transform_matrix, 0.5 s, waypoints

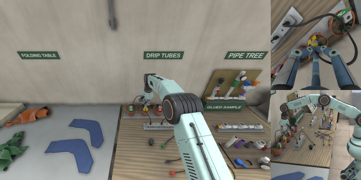R 675 121 981, 13 5 -99, 94 31 14, 3, tips 0 -10 147, 8 4 146, -9 5 147. Base. Camera 60 210 1550, 82 0 -57, 0 -100 0
matrix: -0.316 0.940 0.128 0.675 0.949 0.313 0.045 0.121 0.002 0.136 -0.991 0.981; gripper: 0.003; thumb: 0.000 -0.010 0.147; index: 0.008 0.004 0.146; middle: -0.009 0.005 0.147
base: 0.000 0.000 0.000

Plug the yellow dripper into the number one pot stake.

matrix: -0.316 0.940 0.129 0.677 0.949 0.313 0.045 0.124 0.002 0.136 -0.991 0.976; gripper: 0.000; thumb: 0.000 -0.004 0.144; index: 0.000 0.000 0.143; middle: 0.001 -0.001 0.142
